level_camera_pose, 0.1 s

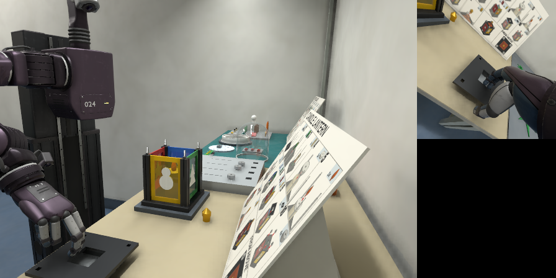R -256 279 419, 1 100 -1, 95 -1 -31, 49, tips 12 8 104, 20 70 105, 6 70 106, -8 34 55, -19 34 49. Base. Camera 287, 0 20 98, 100 -2 0
R436570355501600499595499469049t500500500i500500500m500500500r500500500l500500500 B500500500

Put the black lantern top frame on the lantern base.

R438568355499600501595502470049t500501500
